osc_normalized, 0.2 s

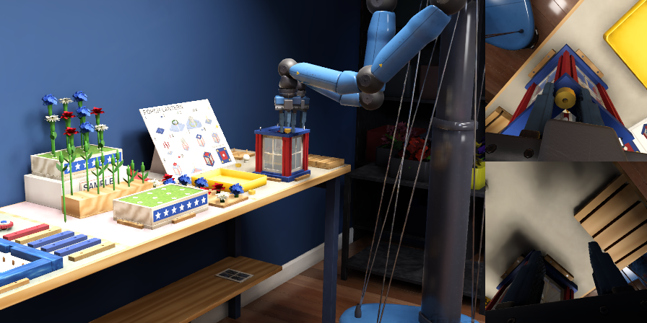R 323 -462 1008, 4 -4 -100, -100 -5 -4, 55. L 449 -210 1039, 0 0 -100, 95 -31 0, 31. Base. Camera 1296 2062 1425, -28 -94 -21, -96 28 0

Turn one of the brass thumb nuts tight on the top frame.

[0.000, 0.000, 0.000, 0.000, 0.000, 0.000, -0.18, 0.005, -0.001, -0.003, 0.000, 0.005, 0.690, 0.33, 0.000, 0.000, 0.000]
